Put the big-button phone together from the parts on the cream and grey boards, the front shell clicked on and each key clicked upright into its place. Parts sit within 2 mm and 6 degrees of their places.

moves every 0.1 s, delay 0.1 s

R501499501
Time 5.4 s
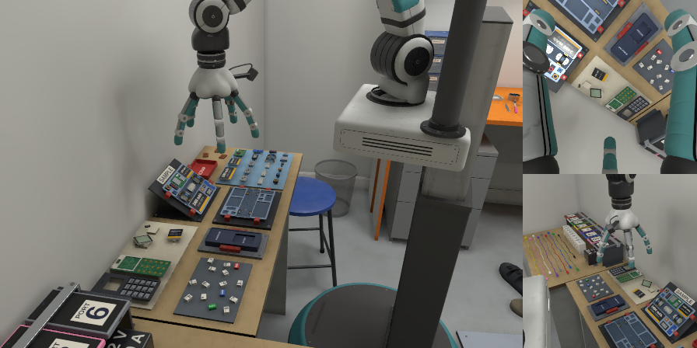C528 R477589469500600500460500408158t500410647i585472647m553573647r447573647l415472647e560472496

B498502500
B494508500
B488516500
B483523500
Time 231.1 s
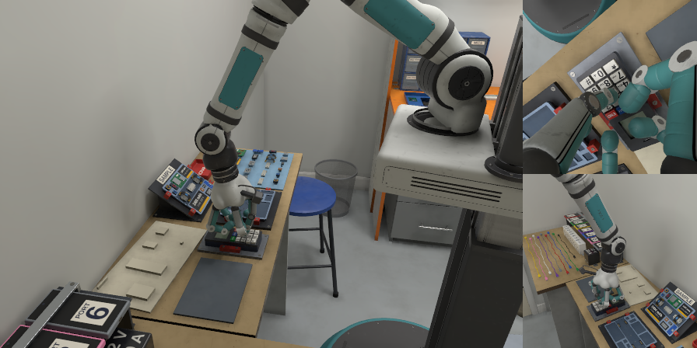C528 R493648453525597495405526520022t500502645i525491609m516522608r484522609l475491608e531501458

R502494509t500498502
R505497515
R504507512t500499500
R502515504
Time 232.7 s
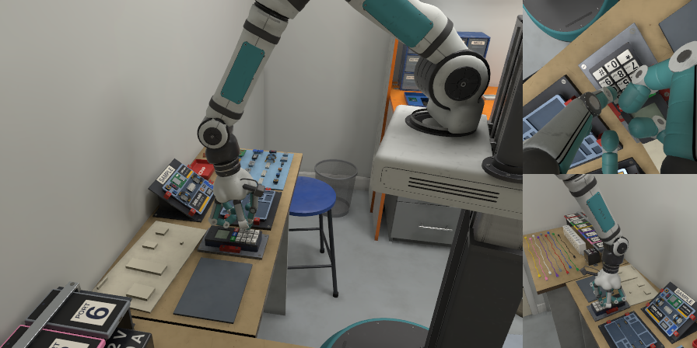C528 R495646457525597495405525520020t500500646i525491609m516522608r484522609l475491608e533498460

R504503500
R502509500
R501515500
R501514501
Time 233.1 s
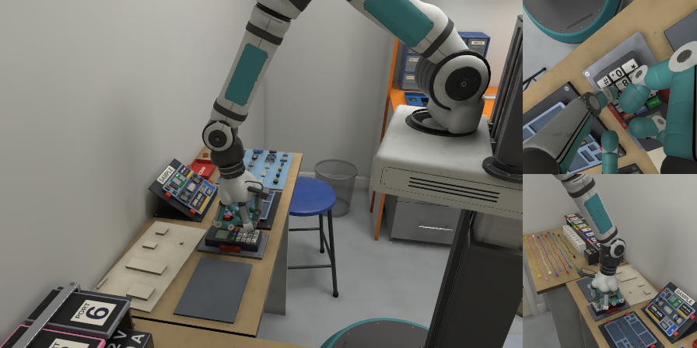C528 R496648457525597495405526520021t500500646i525491609m516522608r484522609l475491608e532499460

R500512501
R500504501
R499495500
R499494493t500499501
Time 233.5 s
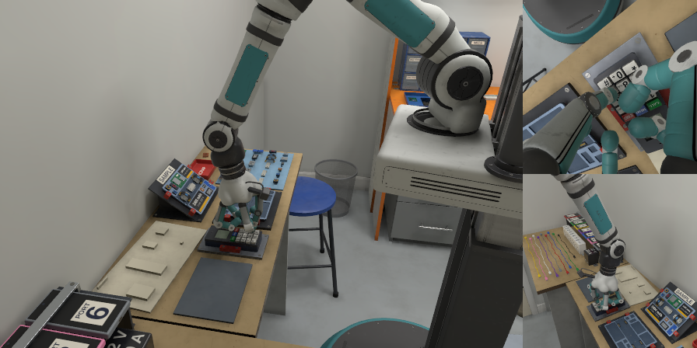C528 R496647457525597495405526520020t500500646i525491609m516522608r484522609l475491608e532499460

R499497486
R500508489
R500516496
R500514500
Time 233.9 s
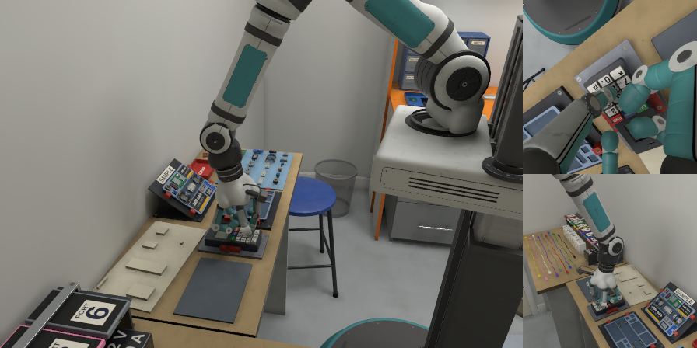C528 R495647453525597495405526520020t500500647i525491609m516522608r484522609l475491608e532499458

R500512500
R500504500
R500495499
R499494492
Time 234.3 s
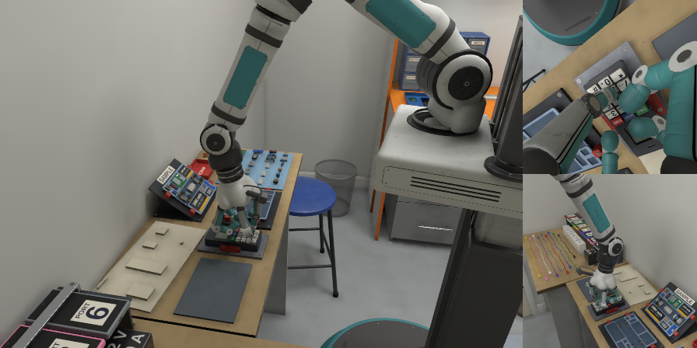C528 R495647453525597495405526520020t500500647i525491609m516522608r484522609l475491608e532499457

R499497486
R500508489
R501516496
R500514501
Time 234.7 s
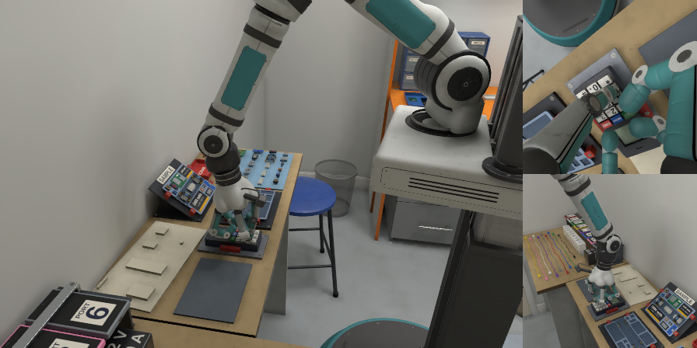C528 R495648448525597495405526520021t500500646i525491609m516522608r484522609l475491608e531500455

R499512500
R499504500
R501495500
R507494499
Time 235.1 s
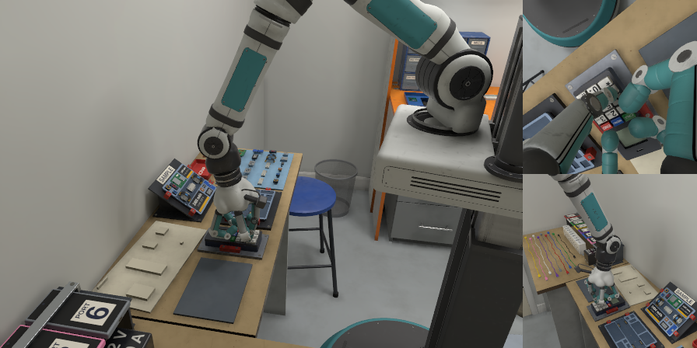C528 R495647448525597495405526520020t500500647i525491609m516522608r484522609l475491608e531500455

R512496499
R510499500
R504501501
R501509501
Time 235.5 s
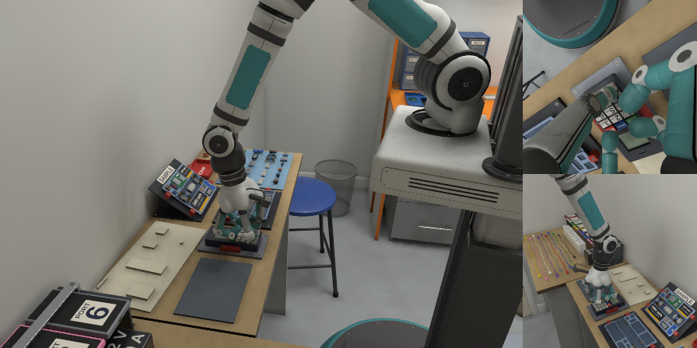C528 R497646448525597495405525520021t500500647i525491609m516522608r484522609l475491608e533498455

R501515500
R501514500
R501512501
R500504501
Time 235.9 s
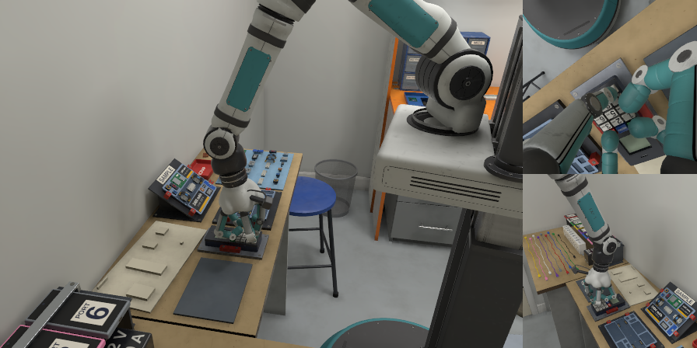C528 R498648448525597495405526520021t500501646i525491609m516522608r484522609l475491608e532499455

R500495502
R502494509
R505497516
R504508512
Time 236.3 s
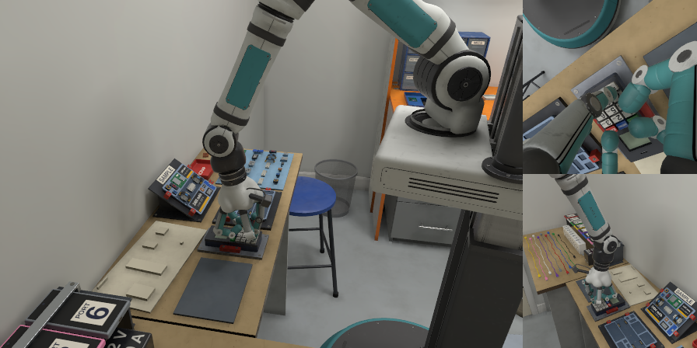C528 R498646450525597495405526520020t500500647i525491609m516522608r484522609l475491608e534497457

R502516504
R500514501
R500512501
R500504501
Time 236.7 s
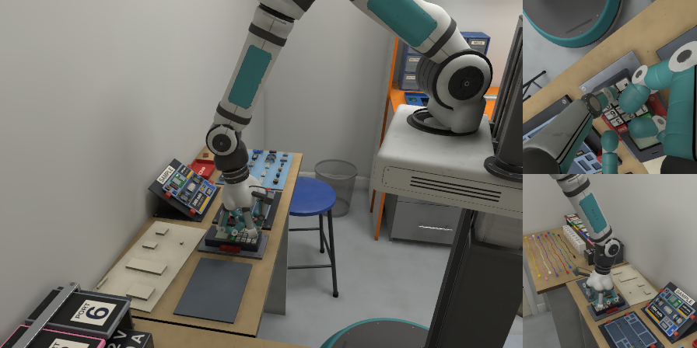C528 R499648452525597494405526520020t500500646i525491609m516522608r484522609l475491608e532499457

R500495502
R502494509
R505497515
R504508512
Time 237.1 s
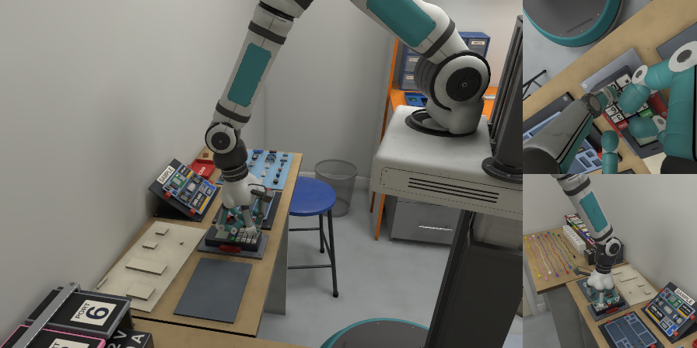C528 R499646454525597495405526520021t500500647i525491609m516522608r484522609l475491608e534497459

R502516504
R501514501
R500512501
R500504501
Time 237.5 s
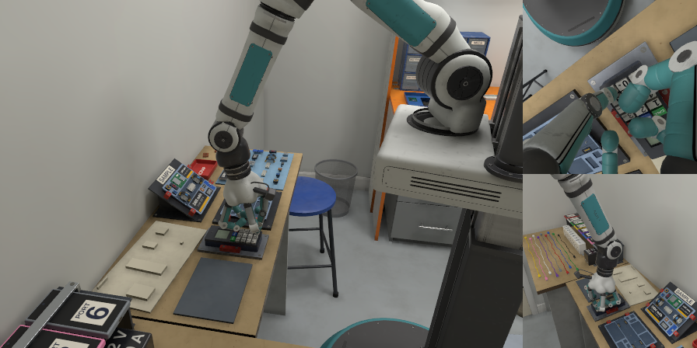C528 R500648456525597494405526520021t500501646i525491609m516522608r484522609l475491608e533498460

R500495501
R501494501
R501495500
hold
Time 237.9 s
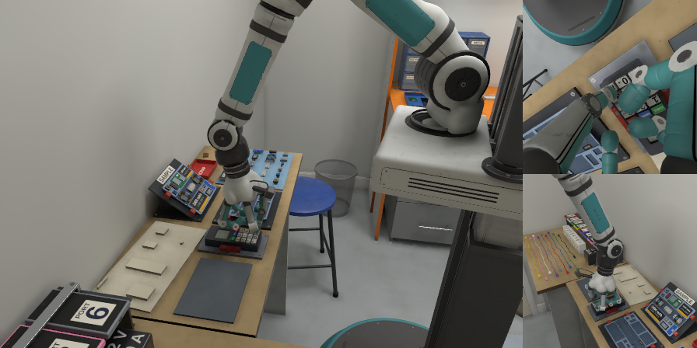C528 R499646456525597494405526520020t500500647i525491609m516522608r484522609l475491608e534497460

hold
R501487500
R501474500
R502459498500500502500
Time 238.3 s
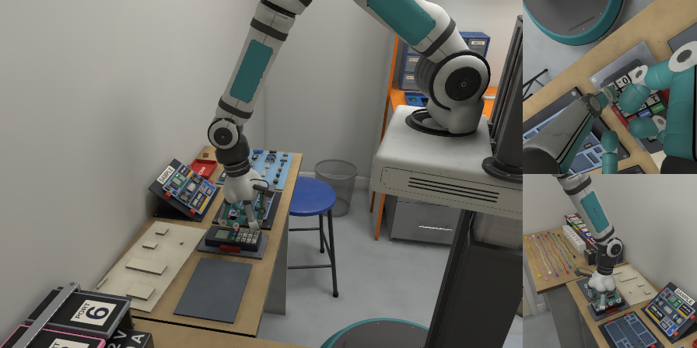C528 R499643456525597495405525520020t500500647i525491609m516522608r484522609l475491608e537493460

R502451494501500504500
R502449486502500509500
R502455479502500513500
R502470476502500514500
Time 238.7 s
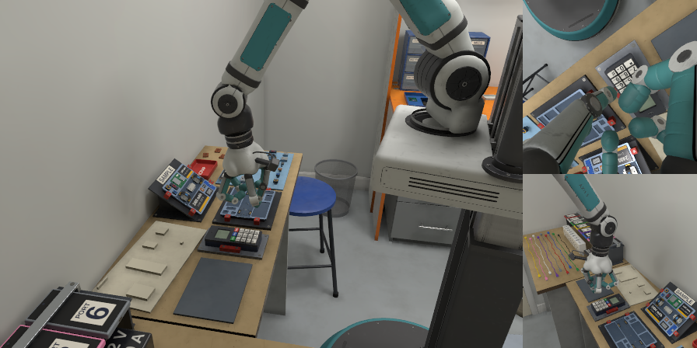C528 R499623452515599497403515520020t500500647i525491609m516522608r484522609l475491608e556479456

R501486478502500513500
R500495487501500508500
R501498496500500503500
hold
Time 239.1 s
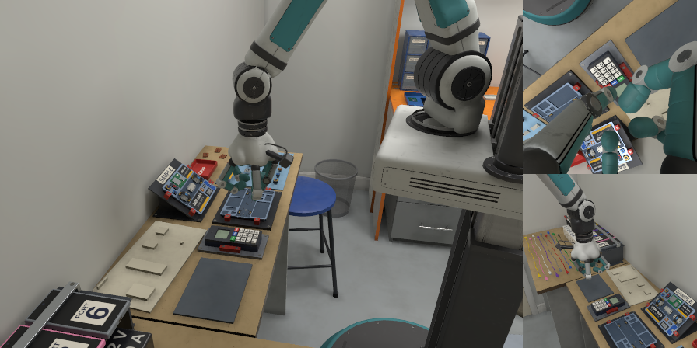C528 R499617444500600499402500521020t500500647i525491609m516522608r484522609l475491608e563475454

hold
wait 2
R501500501
hold
hold
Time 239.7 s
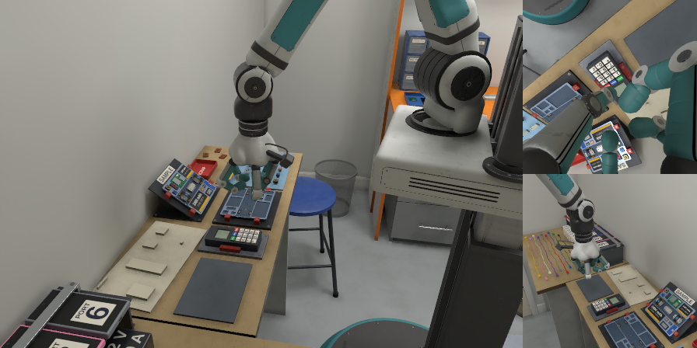C528 R499617444500600499402500520020t500500647i525491609m516522608r484522609l475491608e563475454

hold
Rt500496501i501500503m500500504r499501503l499500504
Rt500474508i509497520m505507521r494508520l491497521
Rt500442509i532490537m519527537r480527537l468490537
Rt500430501i548485533m529540533r471540533l452485533
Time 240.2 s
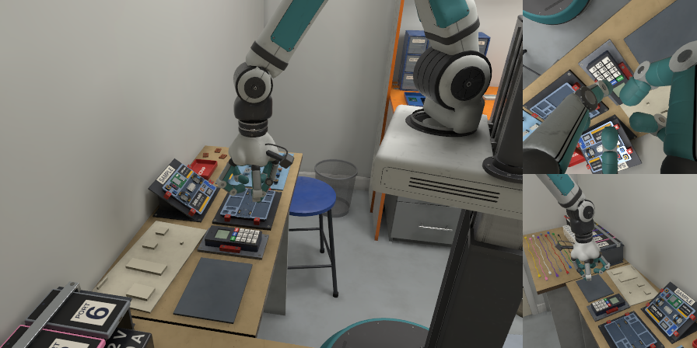C528 R499617444500600499402500520038t500484652i530490622m519526622r481526622l470490622e563475454

Rt500443493i549484516m530542516r470541516l451484516
Rt500464490i531490502r481526502
Ri515495498m509513498l485495498
Rr497504499
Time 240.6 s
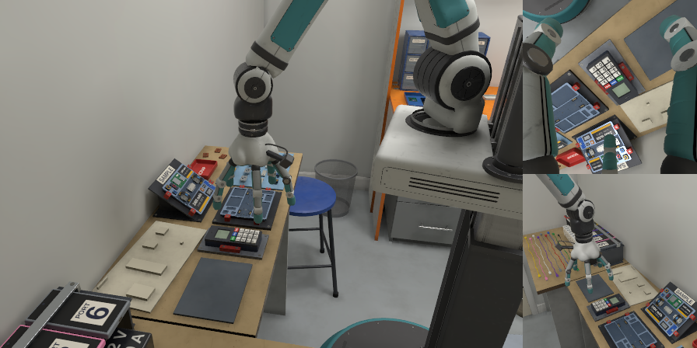C528 R499617444500600499402500520158t500412647i584473647m551571647r448571647l416473647e563475454

hold
hold
hold
hold
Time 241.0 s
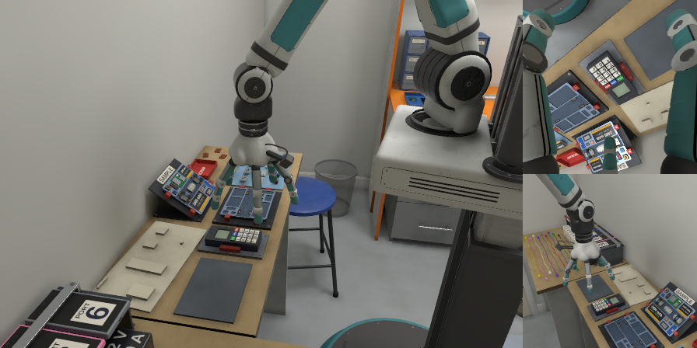C528 R499617444500600499402500520158t500410646i586472646m552573647r447573647l414472646e563475454

hold
hold
hold
hold
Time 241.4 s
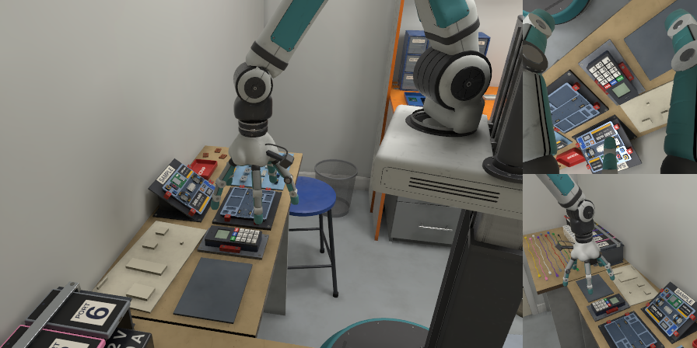C528 R499617444500600499402500520158t500410646i586472646m552573647r447573647l414472646e563475454

hold
hold
hold
hold
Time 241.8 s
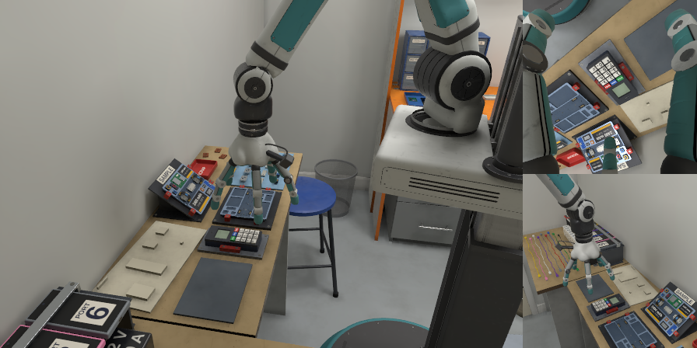C528 R499617444500600499402500520158t500410646i586472646m552573647r447573647l414472646e563475454

done
